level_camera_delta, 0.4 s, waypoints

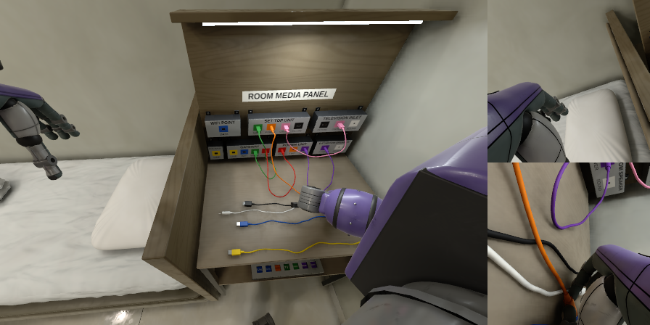R 366 575 292, 59 74 -34, 55 -6 83, 1, tips 17 35 106, 19 58 108, 7 44 71, -10 40 63. L -321 189 216, 0 100 0, 45 0 -89, 96, tips 15 12 123, 21 -106 124, 4 -106 125, -13 -107 122. Base. Head -27 46. Camera 1376, 0 72 70, 100 0 0

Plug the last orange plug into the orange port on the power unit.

R499503499499500500499t502510495i502488494m500500495r500501495 L500500500 B500500500
